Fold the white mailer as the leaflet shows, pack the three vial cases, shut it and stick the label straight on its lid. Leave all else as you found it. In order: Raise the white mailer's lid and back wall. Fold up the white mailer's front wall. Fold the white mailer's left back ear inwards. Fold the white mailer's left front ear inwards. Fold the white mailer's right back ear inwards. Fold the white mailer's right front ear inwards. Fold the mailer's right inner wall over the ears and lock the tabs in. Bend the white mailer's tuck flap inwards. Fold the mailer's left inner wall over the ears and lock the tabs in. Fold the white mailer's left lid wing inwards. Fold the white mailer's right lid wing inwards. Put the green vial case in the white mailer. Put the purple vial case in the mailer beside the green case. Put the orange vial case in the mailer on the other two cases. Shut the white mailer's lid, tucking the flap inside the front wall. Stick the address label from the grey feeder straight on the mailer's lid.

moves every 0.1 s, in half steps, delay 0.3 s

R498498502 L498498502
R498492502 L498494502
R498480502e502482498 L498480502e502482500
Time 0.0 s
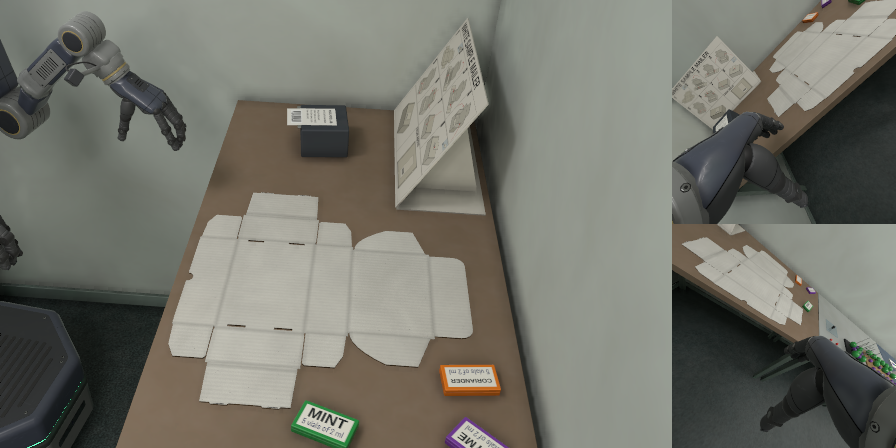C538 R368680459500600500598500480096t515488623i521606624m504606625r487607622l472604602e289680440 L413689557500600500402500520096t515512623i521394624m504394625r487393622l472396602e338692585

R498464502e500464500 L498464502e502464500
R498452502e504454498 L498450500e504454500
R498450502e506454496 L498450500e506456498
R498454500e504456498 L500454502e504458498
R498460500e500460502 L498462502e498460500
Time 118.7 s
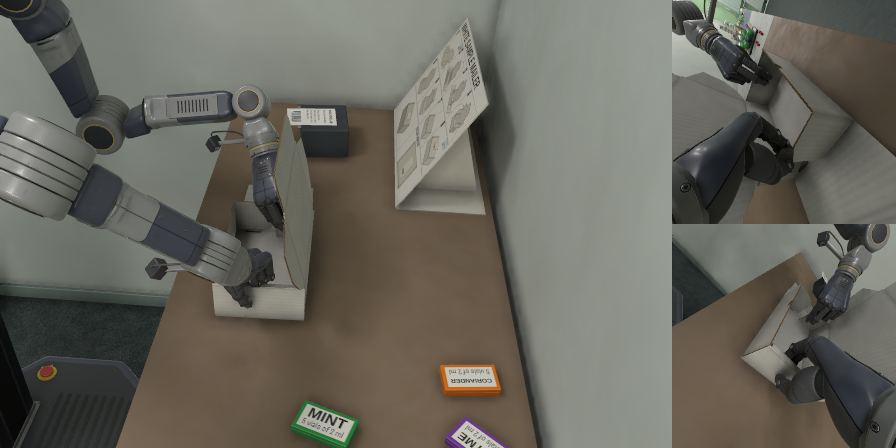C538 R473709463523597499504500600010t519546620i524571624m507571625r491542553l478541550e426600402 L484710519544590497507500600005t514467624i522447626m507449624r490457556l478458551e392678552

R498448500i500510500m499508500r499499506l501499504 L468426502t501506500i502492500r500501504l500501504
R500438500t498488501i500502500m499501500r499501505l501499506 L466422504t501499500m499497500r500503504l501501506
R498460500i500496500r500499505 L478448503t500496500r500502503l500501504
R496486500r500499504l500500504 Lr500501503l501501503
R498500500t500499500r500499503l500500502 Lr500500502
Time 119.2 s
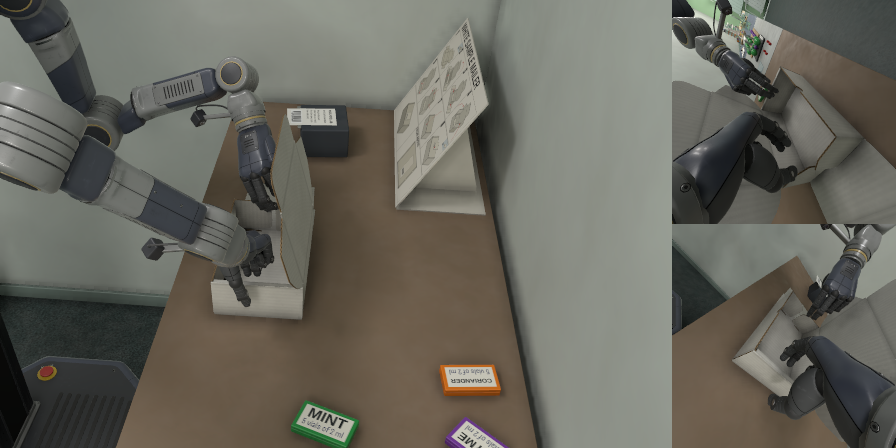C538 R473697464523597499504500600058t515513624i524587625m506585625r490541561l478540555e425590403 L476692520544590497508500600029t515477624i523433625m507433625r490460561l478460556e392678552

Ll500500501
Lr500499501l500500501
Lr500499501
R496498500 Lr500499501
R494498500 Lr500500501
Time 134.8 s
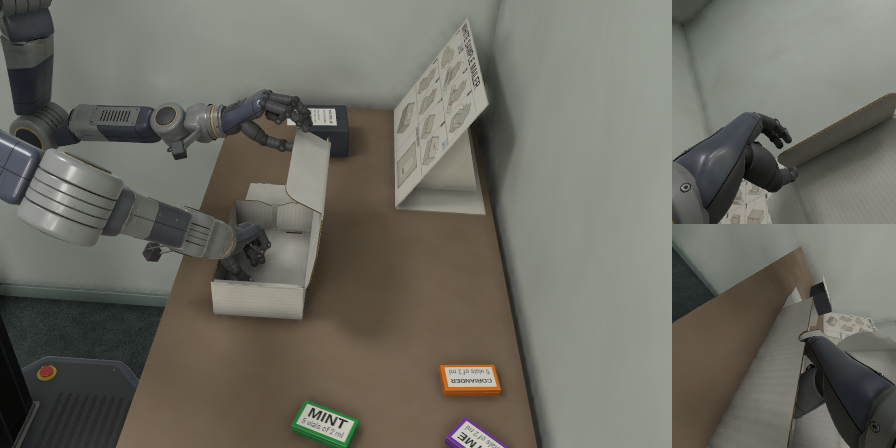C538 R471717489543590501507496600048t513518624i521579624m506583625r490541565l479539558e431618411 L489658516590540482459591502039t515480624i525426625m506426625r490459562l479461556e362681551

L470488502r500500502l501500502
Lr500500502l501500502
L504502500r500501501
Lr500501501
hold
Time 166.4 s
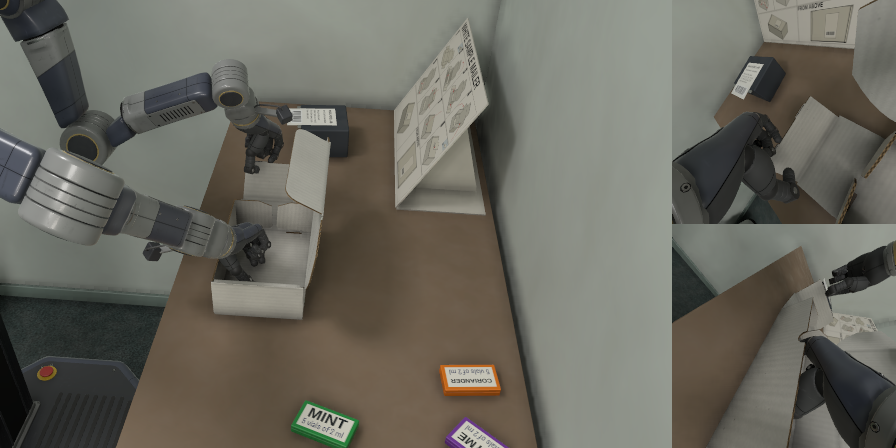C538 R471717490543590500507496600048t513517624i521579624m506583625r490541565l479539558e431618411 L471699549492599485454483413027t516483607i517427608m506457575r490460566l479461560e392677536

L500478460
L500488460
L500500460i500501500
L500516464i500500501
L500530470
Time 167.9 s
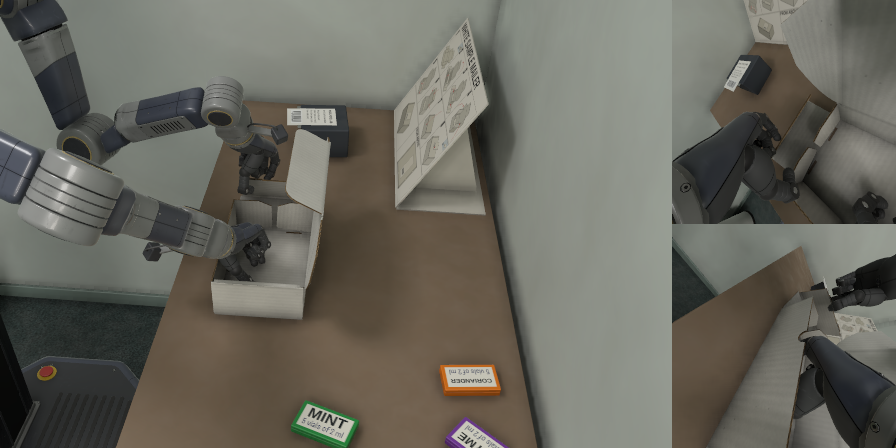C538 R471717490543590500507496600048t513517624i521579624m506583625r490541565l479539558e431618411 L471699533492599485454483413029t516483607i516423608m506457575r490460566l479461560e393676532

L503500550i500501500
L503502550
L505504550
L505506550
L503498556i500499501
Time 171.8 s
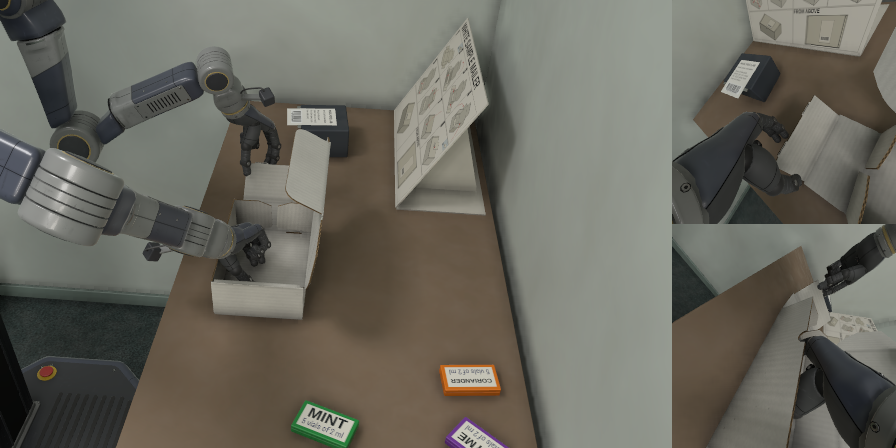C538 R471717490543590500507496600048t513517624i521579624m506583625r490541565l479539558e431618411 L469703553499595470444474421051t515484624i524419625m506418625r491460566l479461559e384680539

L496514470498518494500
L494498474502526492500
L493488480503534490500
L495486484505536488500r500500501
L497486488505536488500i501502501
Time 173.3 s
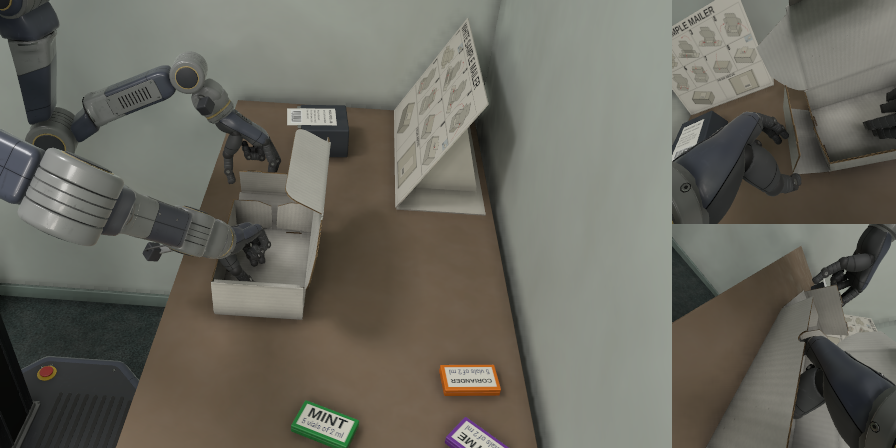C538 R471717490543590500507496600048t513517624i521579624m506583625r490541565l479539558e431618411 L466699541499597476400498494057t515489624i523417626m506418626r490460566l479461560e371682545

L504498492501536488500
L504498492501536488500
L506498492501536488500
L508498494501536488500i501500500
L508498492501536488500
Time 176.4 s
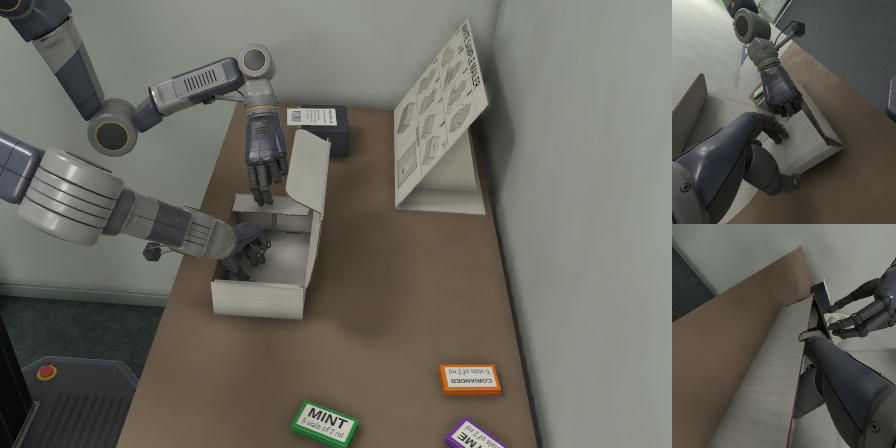C538 R471717490543590500507496600048t513517624i521579624m506583625r490541565l479539558e431618411 L475698525520598497504503600057t515489624i524417625m506418626r490460566l479461560e400675543

L501544516508498500500
L503536518i501501500
L503518510
Li500502500
Li500503500
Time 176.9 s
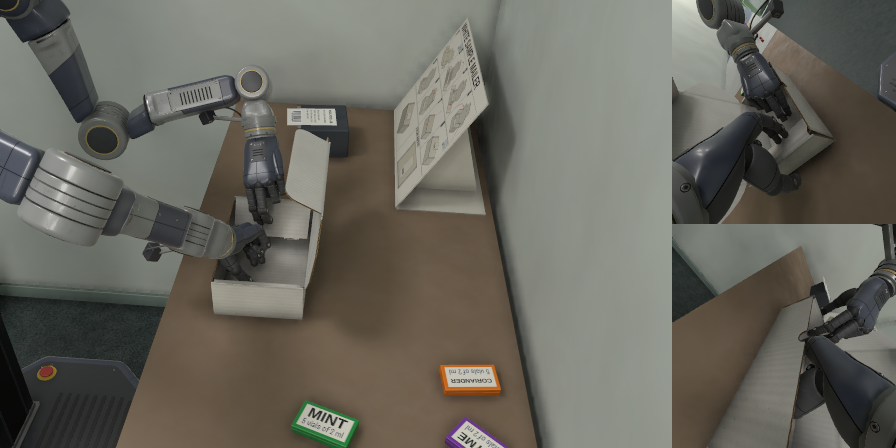C538 R471717489543590500507496600048t513517624i521579624m506583625r490541565l479539558e431618411 L475708526523597503504496600058t515489624i524415625m506417626r490460566l479461560e397677543

Lm500501499
Lt501489500i497499500m498500500
Lt501480501
L502502502502500500500t503470496
L502502502t504467491i499512500m499510500
Lt505468488i500510501m499508503
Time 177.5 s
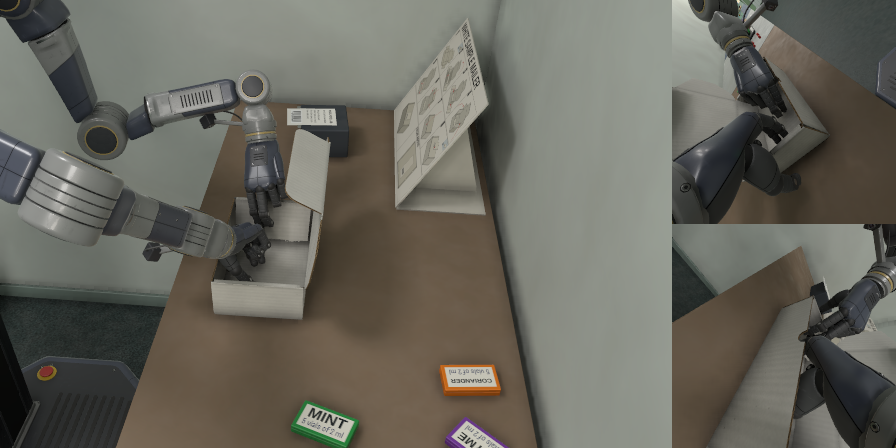C538 R471717489543590500507496600048t513517624i521579624m506583625r490541565l479539558e431618411 L475709527523597503504496600053t516484625i523415625m505417625r490460566l479461560e397677543

Lt505473488
Lt505472485i501503501
Lt504471482
Lt504471481i500504500
Li500506500m500507499
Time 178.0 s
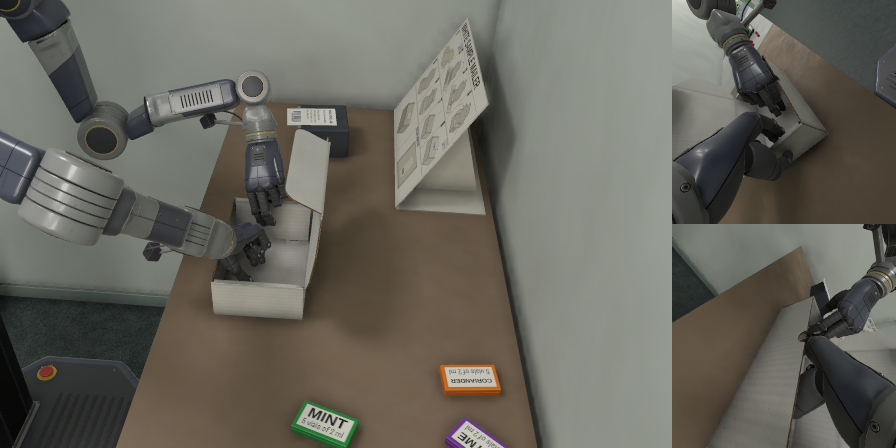C538 R472717490543590500507496600049t513517624i521578624m506583625r490541565l479539558e431618411 L475709528523597504504495600018t519453620i522420626m504420629r490460566l479461560e397677544

Lm500508499
hold
hold
L502500496494500502500t497502501i501495499m503512495r500500499
L502498502488502503500t498495497i501503499m502520493r500500497l500500498
L504496502486504501500t500482489i500512498m501526490l501500497
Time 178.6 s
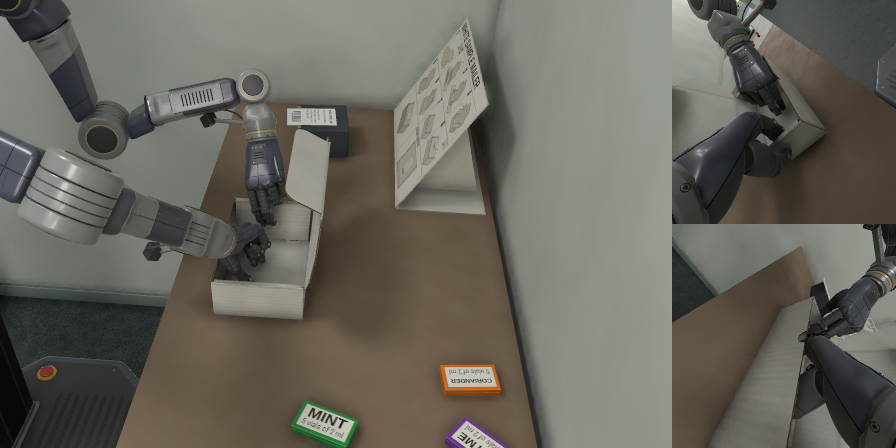C538 R472717490543590500507496600049t513516624i521578624m506583625r490541565l479539558e431618411 L475709528523597504504495600017t519450620i522417627m503418629r490460566l479461560e397677544

L504496504484504501500t502475484i499515498r500500497
L502496504482504501500t503472483i499511498m500523492r500500497l501499497
L502494504482502501500m500522493r500500497
L502494504482502501500t503472483r500500497l500500498
L502492502484504499500i500509499m500523493r500500497l500500498
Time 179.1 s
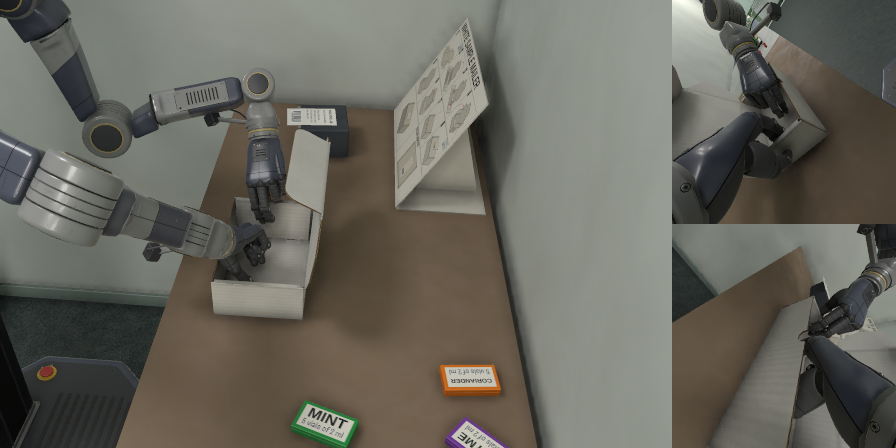C538 R471717489543590500507496600048t513518624i521579624m506583625r490541565l479539558e431618411 L476709528521597491508507599014t518452620i523423625m505424626r490460563l479461557e399676545

L502492502488502499500t502472483i500510499m500524492l500500498
R500528492 L502492502492500500500t502471482i500510498r500499497l500499498
hold
Lt502470481i499511498m498524491l500499498
hold
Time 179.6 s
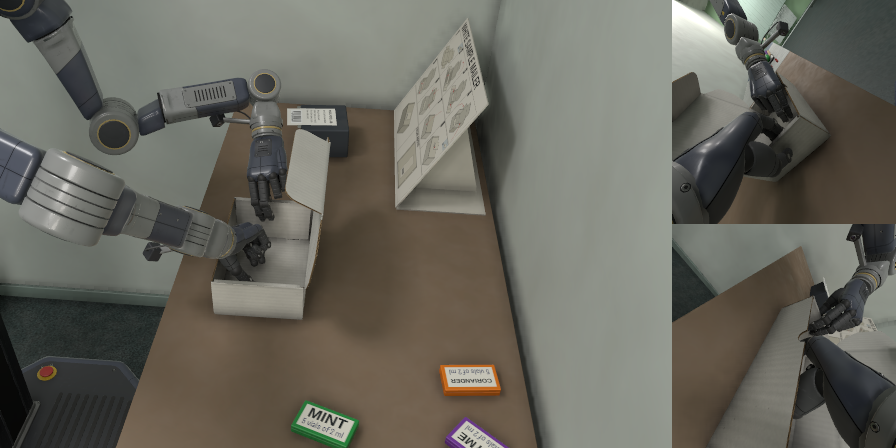C538 R472717490543590500507496600048t513517624i521579624m506583625r490541565l479539558e431618411 L476709528521595477510521597012t519450621i523423625m507425627r490460559l479460553e401675546

R498528492 Li499510498r499499499l500499499
hold
Lt503471481i500508499m500521492
Lt501485492i500503500m500510497
L500490498t500501500i500499500m500499500r501501500
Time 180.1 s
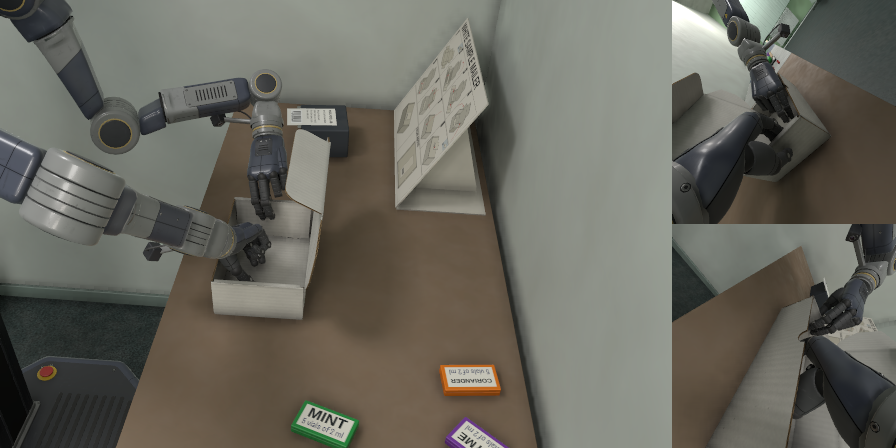C538 R472717490543590500507496600048t513517624i521579624m506583625r490541565l479539558e431618411 L476709529521595477511521597009t519450621i523425625m505427627r490458557l478458551e401675546

L500492498t500502500i500497500m499497500
L500500498t500503500i500496500m500496500
Lt500503500i500495500m500495500
L498506500t498513501i500496500m500498499r500501502l500501501
Lt497522502i500499500m501503499r500501505l501503503
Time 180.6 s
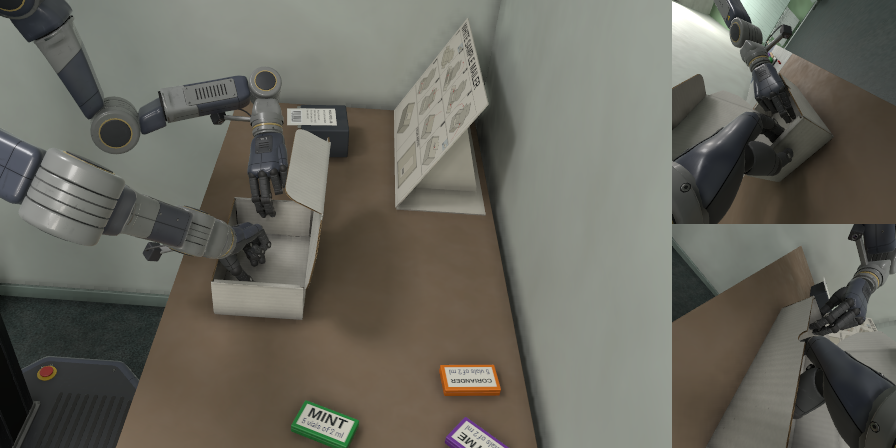C538 R472717490543590500507496600048t513517624i521579624m506583625r490541565l479539558e431618411 L476707529521595477510522597012t520452622i523424625m505426627r491459557l478458551e401675546

Lt497519502i500502500m501507499l501502505
Lt497512501i500505500m501507499
Lt498504501i501506500r499500502l500500502
L500502498502500500500t499509500i501498500m500495499r499500502l500500502
L500502496512496499500t500514501i500491501m500488499
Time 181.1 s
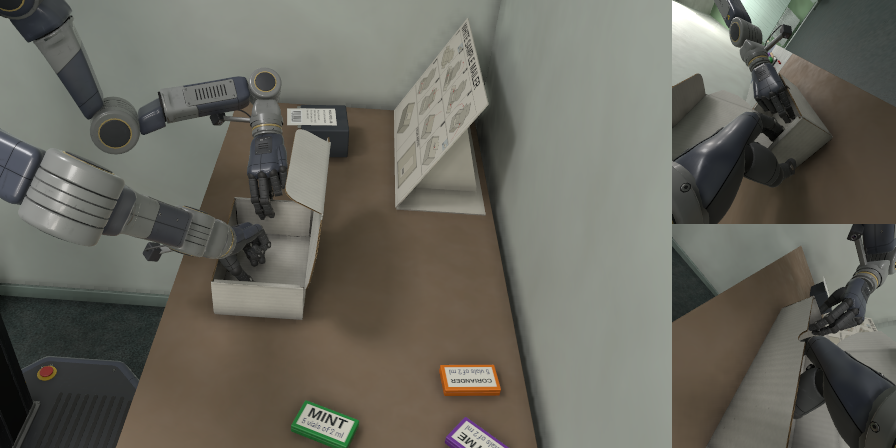C538 R472717490543590500507496600048t513517624i521579624m506583625r490541565l479539558e431618411 L476708529521595476510522597034t517473624i523422625m506427626r491460561l479461555e401675546

L500502492524494499500i500493500m500487499r500500502l500500502
L499502490528494498500m500494500r500500502l500500502
L497504490528494498500t500503500r500500502
L497504490528494498500m500502500
L499502490526494498500r500500501
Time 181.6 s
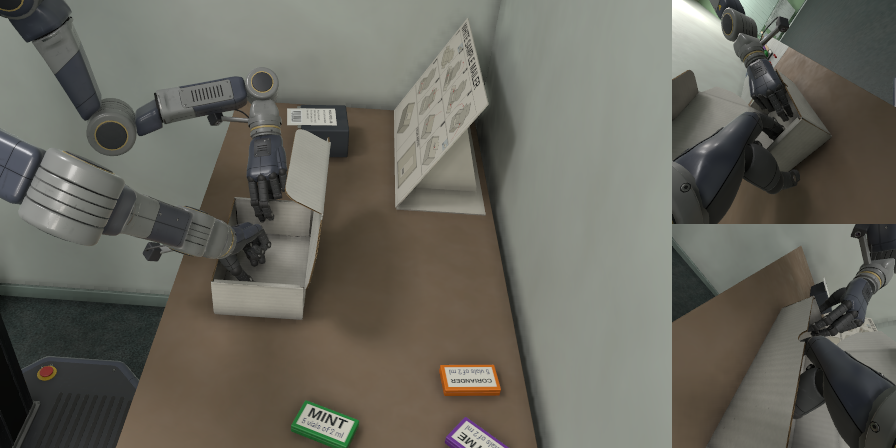C538 R472717489543590500507496600048t513517624i521579624m506583625r490541565l479539558e431618411 L476708528522597489508510599055t515487625i524418625m506416625r490460564l478461558e398676545

L500502494516496499500
hold
hold
Li499501500m499500500
Lt502485500i498509501m497510501
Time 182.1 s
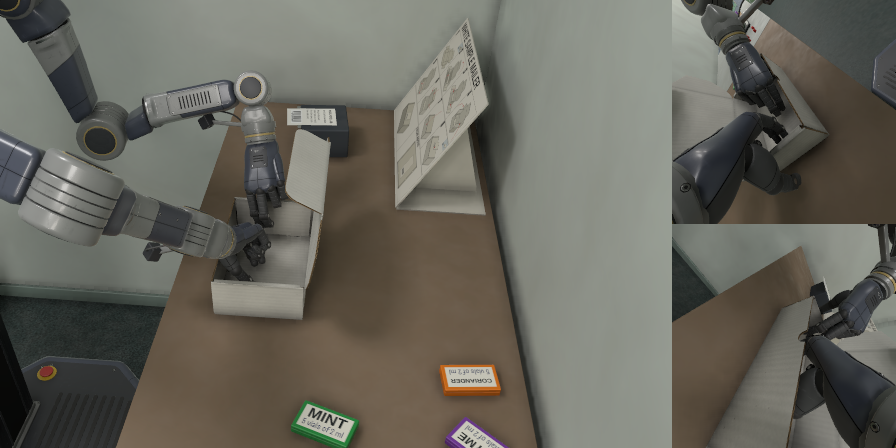C538 R472717489543590500507496600048t513517624i521579624m506583625r490541565l479539558e431618411 L475709527523597510503489599056t515489625i524418625m506418625r490460566l478461559e396677543

Lt502477500i499510501
Lt504466494i500516498m499515496
Lt504466490i500516497m501515495
Lt505468487i500516496m501515494
Lt505471484i499515495m501514493
Lt504469482i499515495m500514493
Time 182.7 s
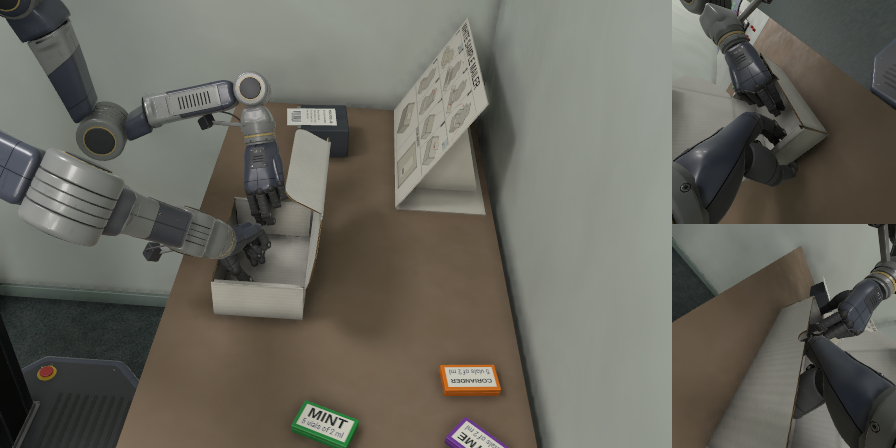C538 R472717489543590500507496600048t513517624i521579624m506583625r490541565l479539558e431618411 L475709527523597509503490599016t518462623i523431625m504431624r490460566l478461559e396677543

Li499515495
Li498515495
hold
Li498515494
hold
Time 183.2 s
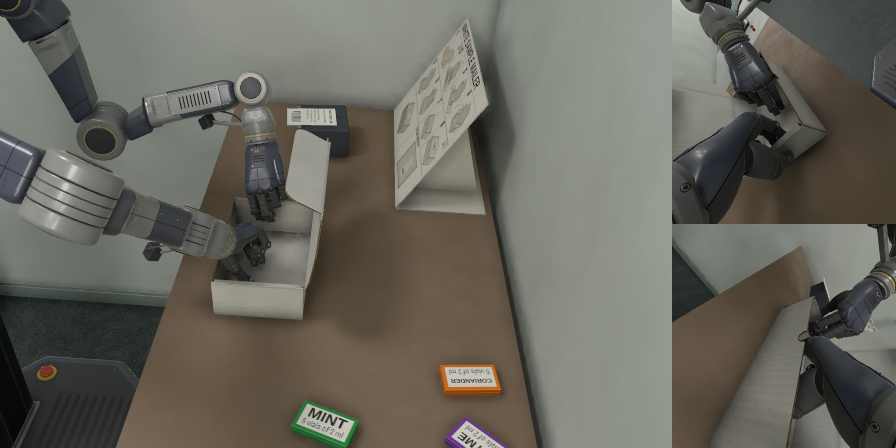C538 R472717490543590500507496600048t513517624i521579624m506583625r490541565l479539558e431618411 L475709527523597509503490599004t519454621i524436624m504436621r490460566l478461559e396677543

L500498498498500500500t499489495i499499501m502496503
L502498504488502501500t498490496i498506499m502502501r500499498l501500498
L503498510478504501500t500477488i497513496m501510497r500500497
L503498510478504501500t501474485i497518494m500515494l501500497
L502496508482504501500i497519493m499516493r500500497
L502494506482504501500r500500497l501500498
L502494506482504501500t502476486l500499498
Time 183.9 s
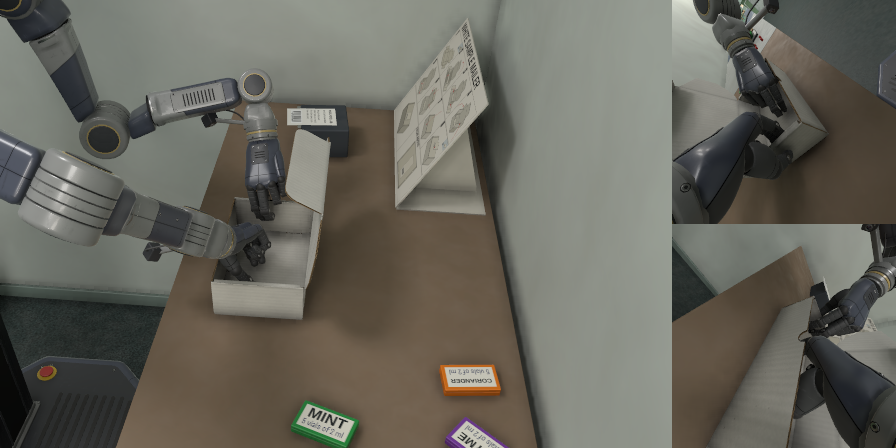C538 R472717489543590500507496600048t513517624i521579624m506583625r490541565l479539558e431618411 L475709528522597497506502600004t519452621i523434625m506434624r490460563l479461557e397676544

L504492506482504499500r500500497l500500498
L504490506482502499500m500516493l500500498
L502490504486502501500
L502490504492500500500r500499498l500499498
L502488504496500498500
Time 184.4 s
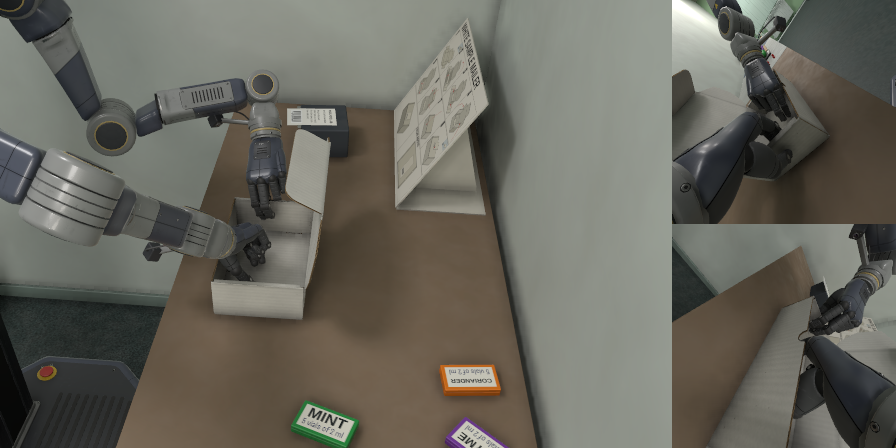C538 R472717489543590500507496600048t513518624i521579624m506583625r490541565l479539558e431618411 L475709528521596480510518598003t518452621i523434625m505434624r490460559l479460554e400676546

hold
Lm500517492r500499499l500499499
hold
L502490502
L502496502502498500500t503477487r499499499
L502504502506496500500
L502512502510496499500
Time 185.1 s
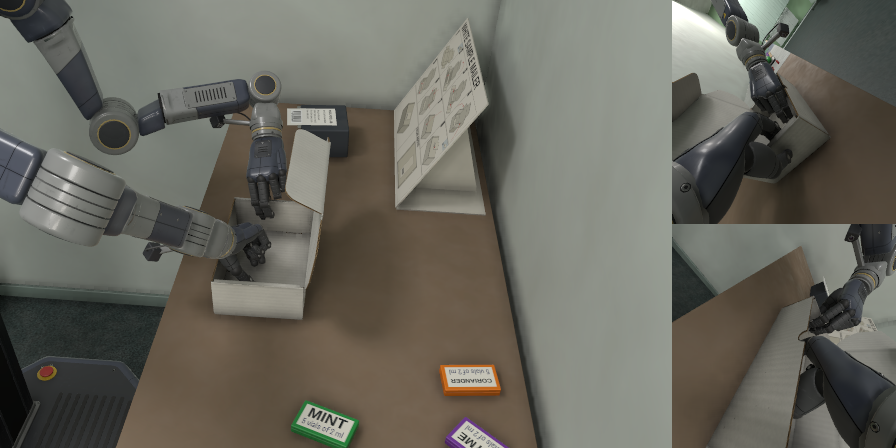C538 R472717489543590500507496600048t513517624i521579624m506583625r490541565l479539558e431618411 L475709528521595477511521597003t518452621i523434625m506434624r490459557l478459551e400675546

L502518502512496499500
L502526502512496499500m499518491r500499499
R500530494 L502532504512496501500
L502534504512496501500t501475485i498518494m499514494
L502536504512496503500
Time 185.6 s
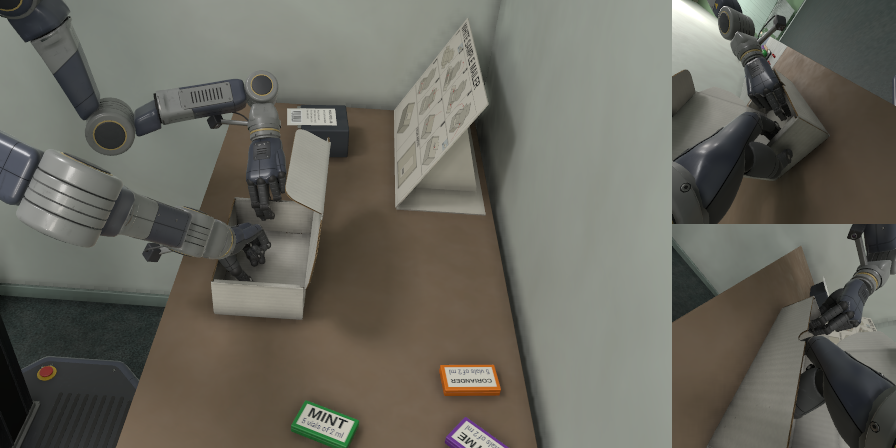C538 R471717489544590500507496600049t513517624i521580624m506583625r490541565l479539558e431618411 L476710528523596485509514599003t519452620i523434625m506434624r490458556l478459551e399676545

L504536502512496503500
L504536502514496503500
L504538502514496503500
L504538502514496503500
L504538502514496503500
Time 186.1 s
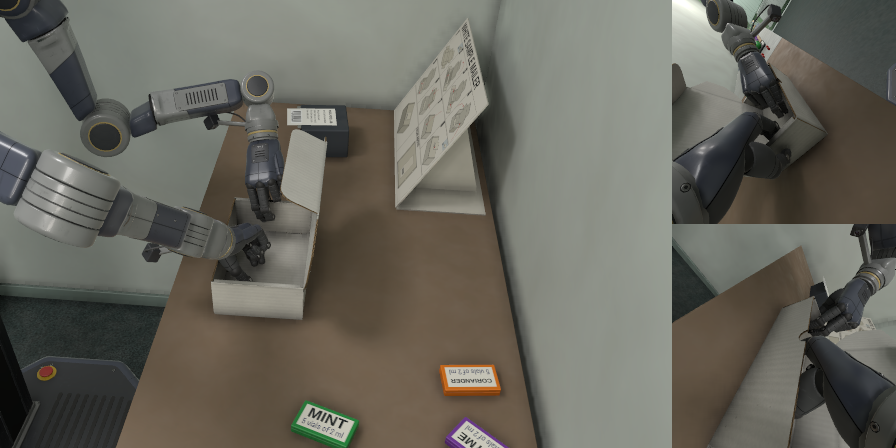C538 R471717489544590500507496600049t512517624i520580624m506583625r490541565l479539558e430618411 L475710528524597492507506600003t517450620i522433625m505433623r490457555l478459551e397676545

L504540502514498503500
L504540504512498505500
hold
R500532496
hold
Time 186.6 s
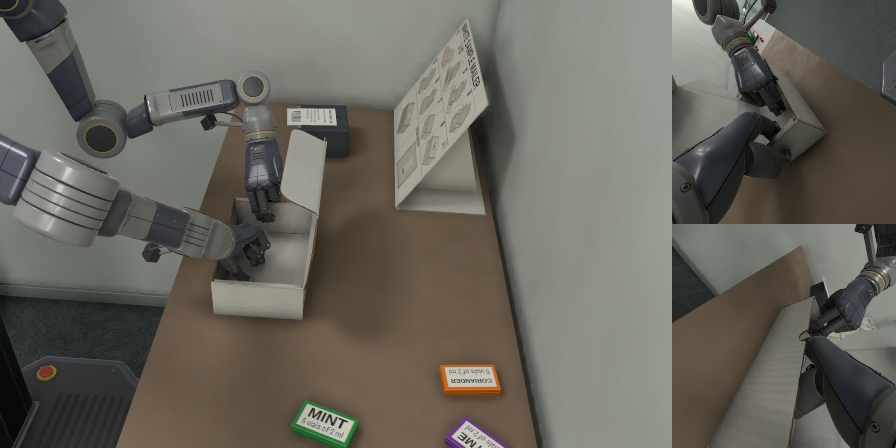C538 R471717489544590500507496600049t512517624i520580624m506583625r490541565l479539558e430618411 L475710528525597499505500600003t517451620i522433625m505433623r490458555l478459551e397677545

L504538504t502482491i499515496m500512497
L504526498504498506500t501494497i500505499m500504499
L502512492502500506500t500501500i500499500m500499500
L501502488500500504500t500501499i500497500m500498500
L501494486t500500499m500497500
R500530492 L499490488i500499500m500499500r500500499
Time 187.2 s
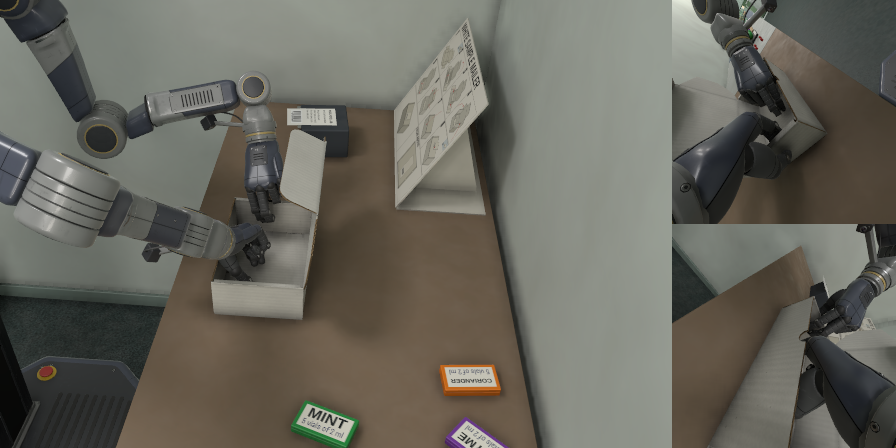C538 R471717489543590500507496600050t512516624i520579624m506583625r490541565l479539558e431618411 L475710528523597499505499600006t517454621i522433625m505433623r490457555l478459551e397677544

R500528492 L499486490500500500500t500495498i500502500m500502500
L502476492t500493497i500505500m500504500
L502464494t500491497m500506500
L500448494t500489496
L500436496498500502500t501488496
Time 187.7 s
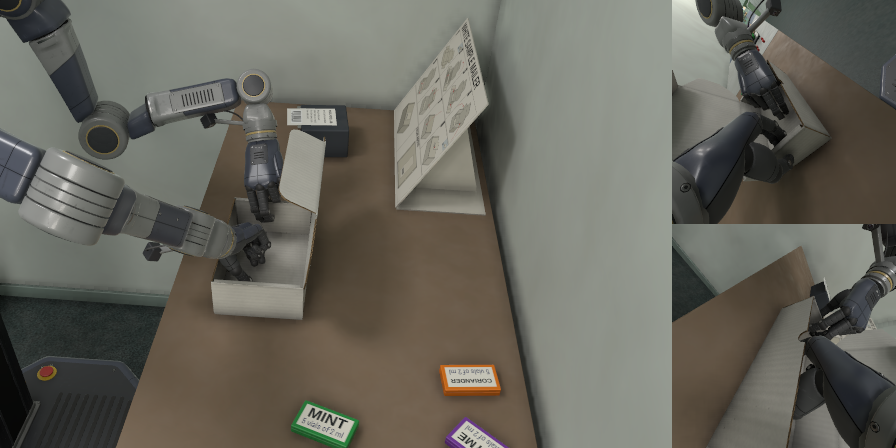C538 R472717490543590500507496600050t513515624i520579624m506583625r490541565l479539558e431618411 L475706526523597499504500600012t517460622i522434625m505434623r490458555l478459551e397676544

L504450504492490508500t501487495
L509476515489478515500t500506501i500499500m500499501r500502502l500501502
L509488521485474517500t498517504i501499500m501498501r500502506l500501503
L509488523485472517500t498520505m501497501r500501505l501503504
L511488521485472517500t498515503i501499500m501498501r500500507l501501505
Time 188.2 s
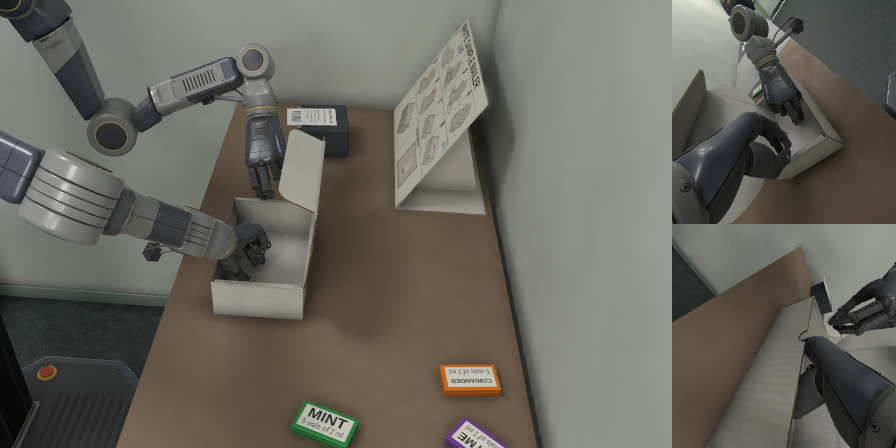C538 R472717489543590500507496600050t513516624i520579624m506583625r490541565l479539558e431618411 L476694527516599495494506600002t517453619i522435625m505437624r490459556l478459552e402674544

L511490521485472517500t499508502r500500505
L509490521485472517500t500504501m500499501r500500504l500500503
L509488521485474515500t500502501r500500502
L509488521485474515500r500500502l500500502
L509490521485472517500t500501500
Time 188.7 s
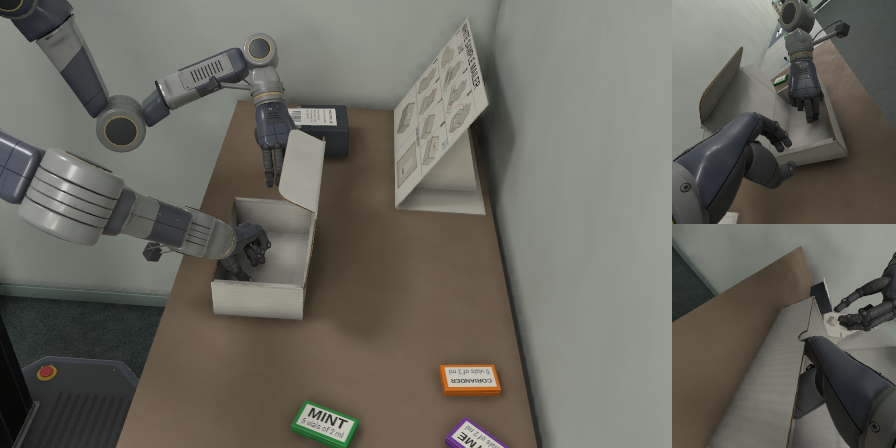C538 R472717489543590500507496600050t513516624i520579624m506583625r490541565l479539558e431618411 L478691533504599484469517593023t515471624i524434625m506434625r490460564l478461558e405673545

L509490521485472517500
L509490523485474517500
L509490521485474517500l501500500
L509490519485472517500
L511490519485472517500
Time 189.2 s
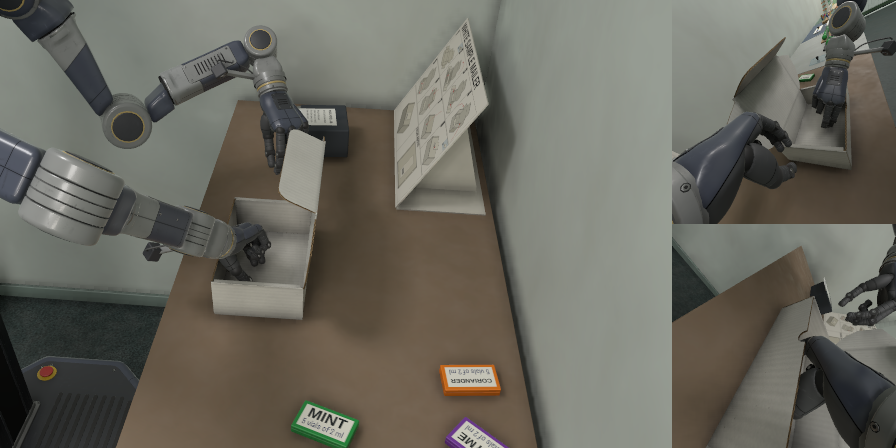C538 R472717489543590500507496600050t513516624i520579624m506583625r490541565l479539558e431618411 L480688538495595469443523579024t515473624i524434625m506434625r490460566l478461559e407672546

L513490517485472515500
L515492517485474515500
L515494515485474517500
L517494513485472517500
L519496511485472517500
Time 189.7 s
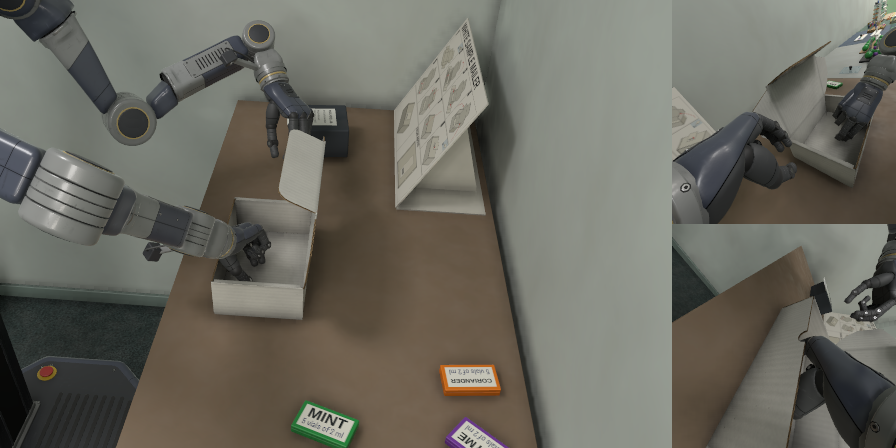C538 R472717489543590500507496600050t513516624i520579624m506583625r490541565l479539558e431618411 L483685543491588453422522558024t515473624i524434625m506434625r490460566l479461559e408671546

L519496509485474517500
L521496509485474517500e507494490
L523498509487472517500
L524498507487472515500
L522498505485474515500
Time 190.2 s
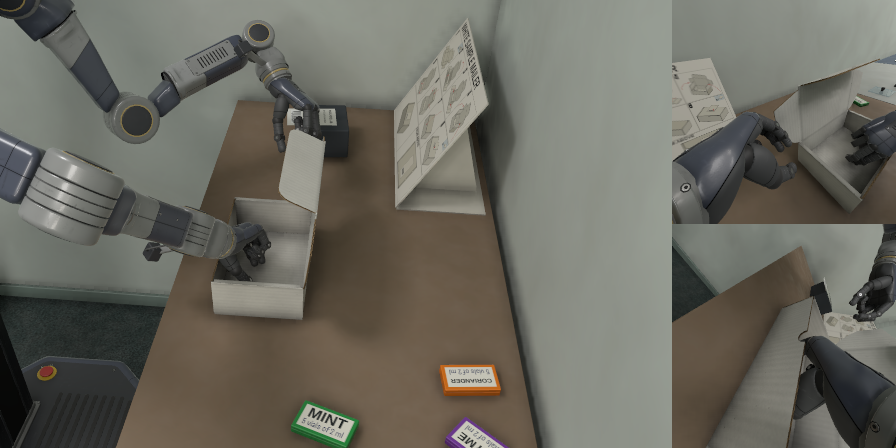C538 R472717489543590500507496600050t513516624i520579624m506583625r490541565l479539558e431618411 L488683545491578439407515533024t515473624i524434625m506434625r490460566l479461559e410670545

L522498505485474517500
L524498505485472517500
L524498505485472517500
L524498505485472517500
L522498505485472517500
